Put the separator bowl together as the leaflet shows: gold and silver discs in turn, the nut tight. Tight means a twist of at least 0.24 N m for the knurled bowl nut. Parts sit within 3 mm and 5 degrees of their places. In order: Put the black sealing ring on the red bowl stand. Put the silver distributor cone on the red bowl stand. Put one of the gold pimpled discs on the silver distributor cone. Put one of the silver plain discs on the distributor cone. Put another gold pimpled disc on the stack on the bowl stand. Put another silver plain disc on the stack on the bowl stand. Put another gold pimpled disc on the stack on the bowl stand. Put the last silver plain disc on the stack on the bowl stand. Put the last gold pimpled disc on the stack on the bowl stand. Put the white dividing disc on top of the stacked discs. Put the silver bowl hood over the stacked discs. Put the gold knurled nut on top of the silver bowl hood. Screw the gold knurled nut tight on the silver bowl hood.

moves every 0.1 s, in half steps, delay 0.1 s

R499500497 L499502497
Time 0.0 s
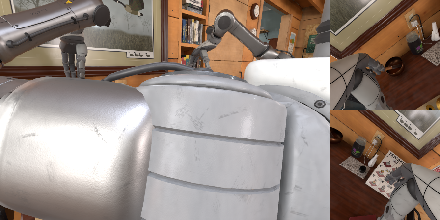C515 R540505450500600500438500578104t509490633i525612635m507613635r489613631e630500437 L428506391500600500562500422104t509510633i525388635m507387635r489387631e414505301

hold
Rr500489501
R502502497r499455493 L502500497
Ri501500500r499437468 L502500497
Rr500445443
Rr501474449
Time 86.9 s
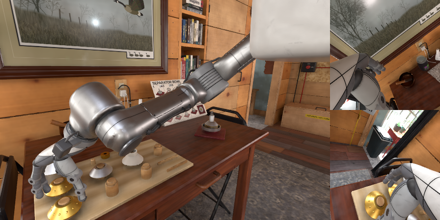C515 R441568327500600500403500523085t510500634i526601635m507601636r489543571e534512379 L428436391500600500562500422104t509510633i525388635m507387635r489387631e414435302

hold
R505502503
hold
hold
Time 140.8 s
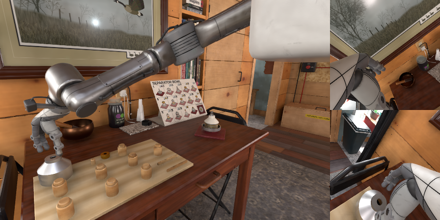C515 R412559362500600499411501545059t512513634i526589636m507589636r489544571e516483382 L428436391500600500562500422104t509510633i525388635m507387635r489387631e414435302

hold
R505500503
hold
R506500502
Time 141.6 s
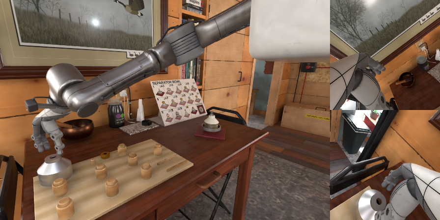C515 R413560363500600499411501545059t512513634i526588636m507589636r489544571e516484382 L428436391500600500562500422104t509510633i525388635m507387635r489387631e414435302

R504532500t501507499i499498499m500497499
R504526500t500501500i500499500m500498500
R504516500m500499500
Rt500506500i500496500m500496500r500500499
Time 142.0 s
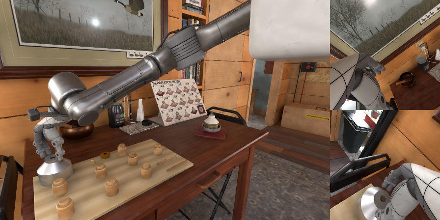C515 R413565363500600500411501545054t513517634i526587636m507586635r489544571e516487379 L428436391500600500562500422104t509510633i525388635m507387635r489387631e414435302

Rt500501500i500499500m500498500r500499500
Rt500502500i500499500
Ri500499500m500499500r500500501
Rt501504500i500494500m500495500
Rt501507500i500491500m500492500
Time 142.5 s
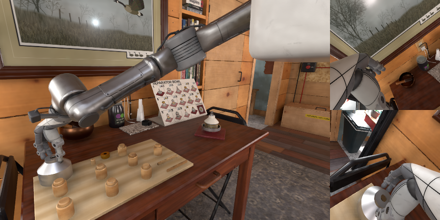C515 R413565363500600499411500545049t513519634i526585636m507583635r489543571e517487379 L428436391500600500562500422104t509510633i525388635m507387635r489387631e414435302

Rt502510500i500489500m500490500
Rt500501500i500495500m500495500
R503500499i500499500m500498500
Rt501508498i499497499m500496498r500500498
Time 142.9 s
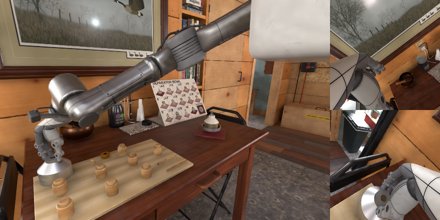C515 R413565363500600500411500545039t514522634i526576636m507578636r489544572e516487379 L428436391500600500562500422104t509510633i525388635m507387635r489387631e414435302

Rt502518496i499494498m500493497r500500497
Rt502522495i499491498m499491497r500500497
Rt502521495m499490497r500500497
Rt502520495i499491498m499489497r500500497
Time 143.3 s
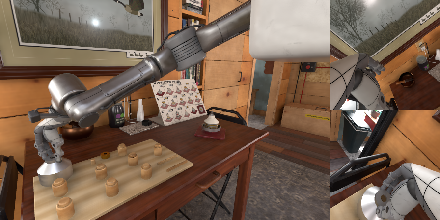C515 R413565363500600500411500545036t514524634i526576635m506578635r489544568e517487379 L428436391500600500562500422104t509510633i525388635m507387635r489387631e414435302

Rt501514498i499494499m500492498r500500497
Rt501514498r500500497
R503496499t501514498r500501497
R503476499t501515497r500501497
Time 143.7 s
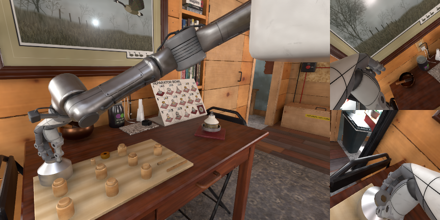C515 R413565363500600500411500545037t514524634i525576636m507578636r489544564e516487379 L428436391500600500562500422104t509510633i525388635m507387635r489387631e414435302

R503450499t501514497r500501497
R503428502t501515496i499493498e489442536
R508420505t501515496r500501498e487424542
R535426520500502500500t501517496i499492498m500491497e504426567
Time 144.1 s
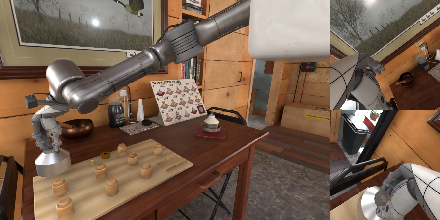C515 R413553363500600500411500545036t514524634i525576635m507578636r489545561e515478386 L428436391500600500562500422104t509510633i525388635m507387635r489387631e414435302

R563438538501506498500t501519496i499491498m500490497r500502499e534456588
R588460556501508498500t501520495m500489496e555480599
R598476563498508499500t501520495e566490597
R604486564499508497500t501520495e572490591
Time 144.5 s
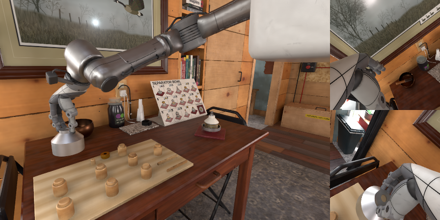C515 R428544373499600500413499550036t514524634i526576635m507577635r489547560e526472406 L428436391500600500562500422104t509510633i525388635m507387635r489387631e414435302

R604488564499510497500t501520495e572484584
R602490563499510497500t501520495e576486577
R602492563499510497500t501520495e579484572
R604492564499510497500t501520495e584486566
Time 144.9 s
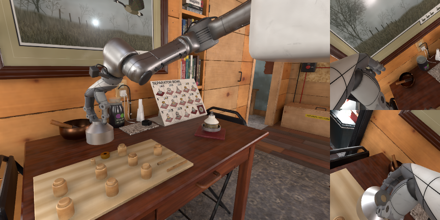C515 R448541385499600500417499555036t514524634i526576635m507577635r489547560e542471422 L428436391500600500562500422104t509510633i525388635m507387635r489387631e414435301

R604492564499510497500t501520495e584480561
R603490566501510498500t501520495e588478556
R604490564501508498500t501520495e595482552
R604490564499508497500t501520495e600478548
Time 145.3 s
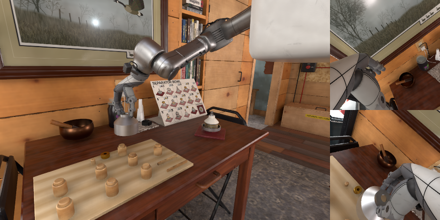C515 R469539399499600500420499561036t514524634i526576635m507577635r489547560e560468434 L428436391500600500562500422104t509510633i525388635m507387635r489387631e414435301

R604492564499510497500t501520495e600476540
R603492566501510498500t501520495e603474535
R604490564501510498500t501520495e609474530
R604490564499510497500t501520495e611470524
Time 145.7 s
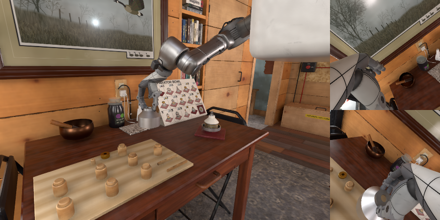C515 R489537412499600500425499566036t514524634i526576635m507577635r489547560e582465441 L428436391500600500562500422104t509510633i525388635m507387635r489387631e414435301

R602490563498510499500t501520495e612462517
R602492563500510500500t501520495e611464509
R602490563501510498500t501520495e610464502
R600490562499508497500t501520495e610460495
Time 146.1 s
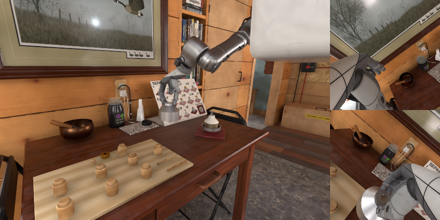C515 R509534425500600500429500571036t514524634i526576635m507577635r489547560e605459443 L428436391500600500562500422104t509510633i525388635m507387635r489387631e414435301

R600490562498508499500t501520495e606458487
R600490562500510500500t500520495e607452481
R600490562500510500500t500520495e602452475
R599488561501510498500t500520495e596452469 Le501498506
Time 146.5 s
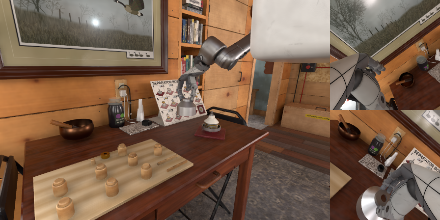C515 R530532438500600500434500575036t514524634i526576635m507577635r489547560e628450439 L428436391500600500562500422104t509510633i525388635m507387635r489387631e414435301

R599490561501510498500t500520495e589454465
R599492561500510500500t500520495e585456460
R599494561500510500500t500520495e577458457
R595500556500510500500t500520495e564460460
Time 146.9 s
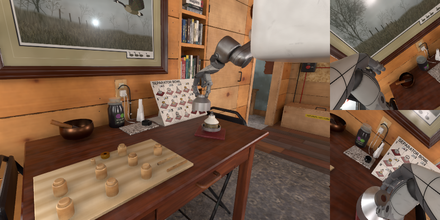C515 R550530451500600499439500579036t514524634i526576635m507577635r489547560e646442431 L428436391500600500562500422104t509510633i525388635m507387635r489387631e414435301

R584508551501508498500t500520495
R557520534t500520495
R528528516500502500500t500520495
R508522503500502500500t500520495
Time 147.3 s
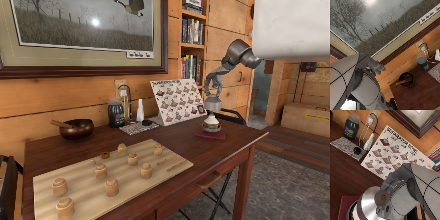C515 R562534458500600499442501581036t514524634i526576635m507577635r489547560e653439426 L428436391500600500562500422104t509510633i525388635m507387635r489387631e414435301

Rt500520495
Rt500520495
Rt500520495
Rt500520495
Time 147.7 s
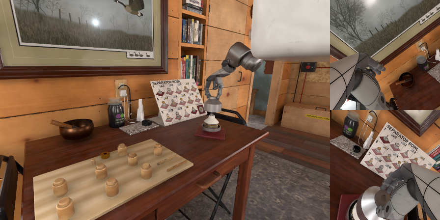C515 R562535459500600500443501582036t514524634i526576635m507577635r489547560e653440427 L428436391500600500562500422104t509510633i525388635m507387635r489387631e414435301

Rt500520495
Rt500520495
R498500496t500520495
Rt500520495
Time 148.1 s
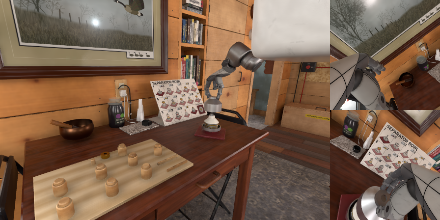C515 R562535459500600500443501582036t514524634i526576635m507577635r489547560e653440427 L428436391500600500562500422104t509510633i525388635m507387635r489387631e414435301

Rt500520495
Rt500520495
Rt500520495
R500512496502500501500t500520495
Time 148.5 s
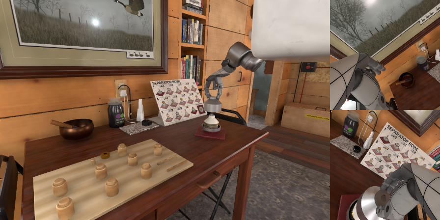C515 R562535459500600500443501582036t514524634i526576635m507577635r489547560e653440427 L428436391500600500562500422104t509510633i525388635m507387635r489387631e414435301

R499534494504500500500t500520495
R500554496t500520495
R499564497503500499500t500520495
R499564497t500520495
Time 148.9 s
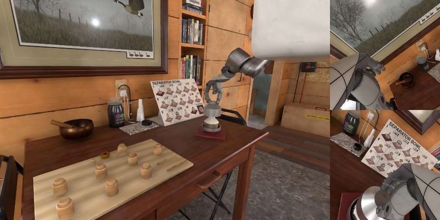C515 R562544458500600502443499582036t514524634i526576635m507577635r489547560e651447428 L428436391500600500562500422104t509510633i525388635m507387635r489387631e414435301

R500556496t500520495
R500544496t500520495
R500532496t500520495e488514507
R499520497t500520495
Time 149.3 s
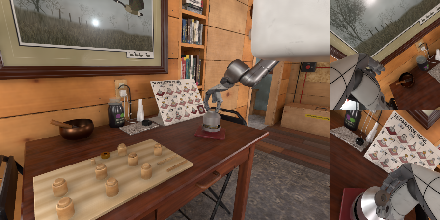C515 R562554458500600502443499582036t514524634i526576635m507577635r489547560e649454430 L428436391500600500562500422104t509510633i525388635m507387635r489387631e414435301

R501508498t500520495m499490497
R499502497t500520495
Rt500520495
Rt500520495
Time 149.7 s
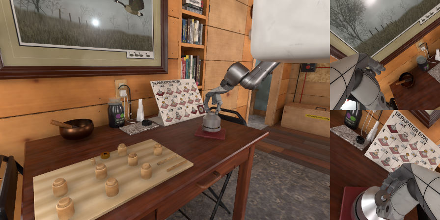C515 R562556458500600502443499582036t514524634i526576635m506577635r489547560e648454430 L428436391500600500562500422104t509510633i525388635m507387635r489387631e414435302

Rt500520495
R499500497t500520495
R499504497t499520495
R499508497t499520495
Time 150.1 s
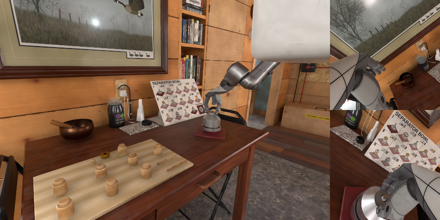C515 R562556458500600502443499582036t514524634i526576635m506577635r489547560e648454430 L428436391500600500562500422104t509510633i525388635m507387635r489387631e414435302

R499510497t499520495
R499512497t499520495
Rt499520495
R499504497t499520495
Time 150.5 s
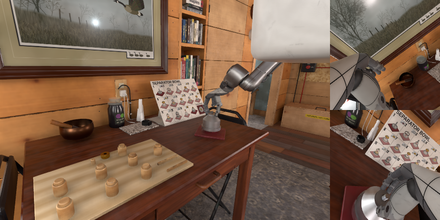C515 R562558458500600502443499582036t514524634i526576635m506577635r489547560e648456430 L428436391500600500562500422104t509510633i525388635m507387635r489387631e414435302

Rt499520495
Rt499520495
R501498498t499520495
Rt499520495
Rt499520495m500490497
Rt499520495
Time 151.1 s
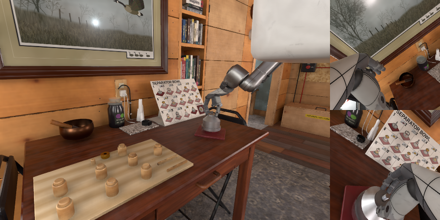C515 R562558458500600502443499582036t514524634i526576635m506577635r489547560e648456430 L428436391500600500562500422104t509510633i525388635m507387635r489387631e414435302

R501498498t499520495
Rt499520495
Rt499520495
Rt498520495
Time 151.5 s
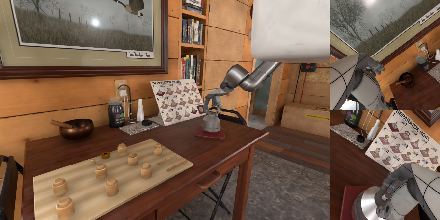C515 R562558458500600502443499582036t514524634i526576635m506577635r489547560e648456430 L428436391500600500562500422104t509510633i525388635m507387635r489387631e414435302

Rt499515497i499493499m500492498
Rt499505499i500498499m500497499
Rt500499500i500501500m500501500
R499498497
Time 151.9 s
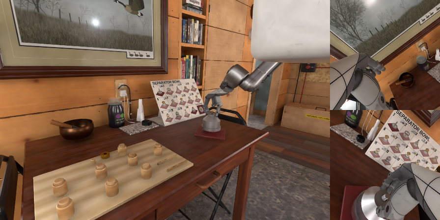C515 R562558458500600502443499582037t514524634i526576635m507578636r489547560e648456430 L428436391500600500562500422104t509510633i525388635m507387635r489387631e414435302

Ri500501500m500501500
Rt500499500i500501500m500501500
Rt500497500i500503500m500503500
Rt499495500i500505500m500505500r500499503
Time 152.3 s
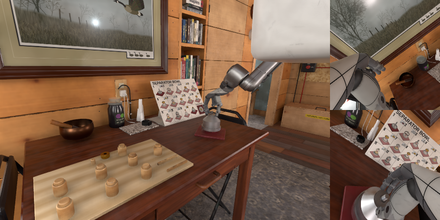C515 R562558458500600502443499582042t514522634i526578635m507580636r489547560e648456430 L428436391500600500562500422104t509510633i525388635m507387635r489387631e414435302

Ri500505500m500504500r500497507
Rt500498500r500497507
Rr500498507
hold
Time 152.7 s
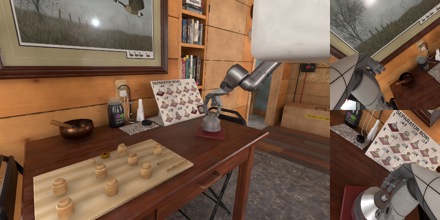C515 R562558458500600502443499582050t513518634i526583635m507584636r489544568e648456430 L428436391500600500562500422104t509510633i525388635m507387635r489387631e414435302

Rr500500503
hold
Rr500500501
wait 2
Re505508496
Re519526486
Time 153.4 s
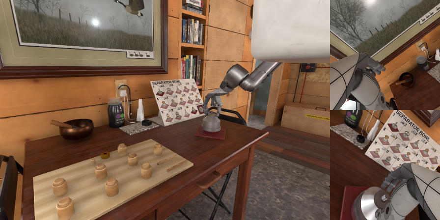C515 R562558458500600502443499582050t513518634i526583635m507584636r489544571e648457430 L428436391500600500562500422104t509510633i525388635m507387635r489387631e414435302

R500502496e525538480
Re528548475
Re527552472
Re527556470
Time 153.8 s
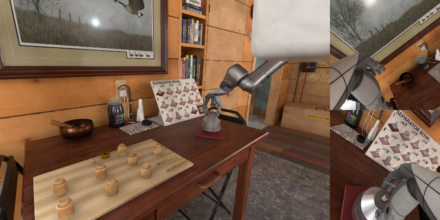C515 R562558458500600501443499582050t513518634i526583635m507584636r489544571e654466425 L428436391500600500562500422104t509510633i525388635m507387635r489387631e414435301

Re523560467
Re520564465
Re518568461
Re513576458
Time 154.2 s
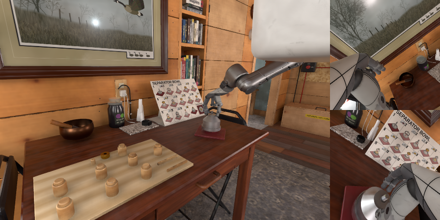C515 R562558458500600501443499582050t513518634i526583635m507584636r489544571e659479417 L428436391500600500562500422104t509510633i525388635m507387635r489387631e414435301

Re509582453
Re502586449
Re492592445
R498502496e484598440
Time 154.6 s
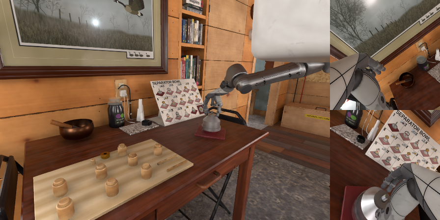C515 R562557458500600501443499582050t513518634i526583635m507584636r489544571e660496406 L428436391500600500562500422104t509510633i525388635m507387635r489387631e414435302

Re472600437
Re461600435
Re448598433
Re438594434
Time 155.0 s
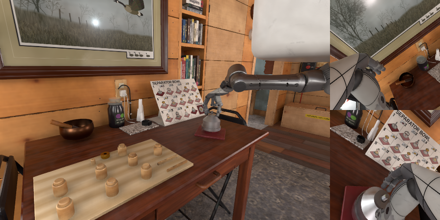C515 R562558458500600501443499582050t513518634i526583635m507584636r489544571e653517392 L428436391500600500562500422104t509510633i525388635m507387635r489387631e414435302

Re450562456
R498502496
hold
hold
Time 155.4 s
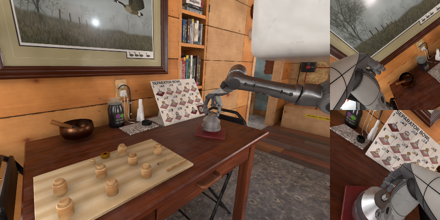C515 R562558458500600502443499582050t513518634i526583635m507584636r489544571e648524386 L428436391500600500562500422104t509510633i525388635m507387635r489387631e414435302

hold
R498474499
R493450496500498500500
R469440482500494500500
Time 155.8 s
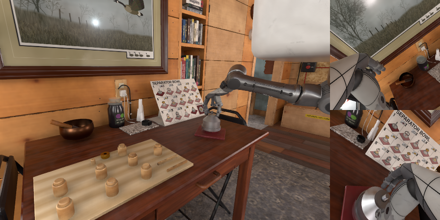C515 R562554458500600502443498582050t513518634i526583635m507584636r489544571e648523388 L428436391500600500562500422104t509510633i525388635m507387635r489387631e414435302

R442450465500488500500
R416472453500484500500
R401496446500482500500
R396510443500480500500
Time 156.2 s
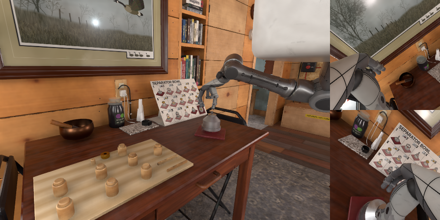C515 R549546451500600502436499577050t513518634i526583635m507584636r489544571e639525393 L428436391500600500562500422104t509510633i525388635m507387635r489387631e414435302

R397512441497480501500
R399512442497480501500
R399514442499482502500
R399514442500482500500
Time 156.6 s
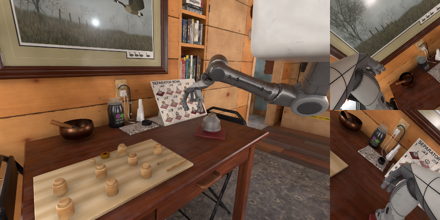C515 R528549440501600501426500567050t513518634i526583635m507584636r489544571e624529396 L428436391500600500562500422104t509510633i525388635m507387635r489387631e414435302

R399514442499480502500
R399512442499480502500
R399512442499480502500
R399512442499480502500
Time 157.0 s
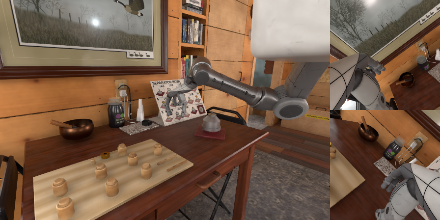C515 R507551428501600501418500557050t513518634i526583635m507584636r489544571e607532396 L428436391500600500562500422104t509510633i525388635m507387635r489387631e414435301

R399512442499480502500
R399512442499482502500
R401512443501482503500
R401512443501480503500
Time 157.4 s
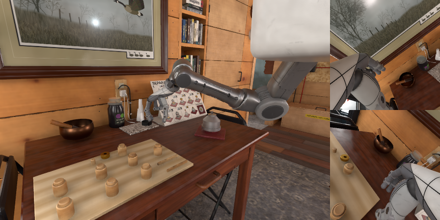C515 R486553417501600500411500545050t513518634i526583635m507584636r489544571e589532395 L428436391500600500562500422104t509510633i525388635m507387635r489387631e414435301

R401512443499480502500
R400512445499482502500e411478502
R400514445499482502500e416460524
R401516443499482502500e419444538
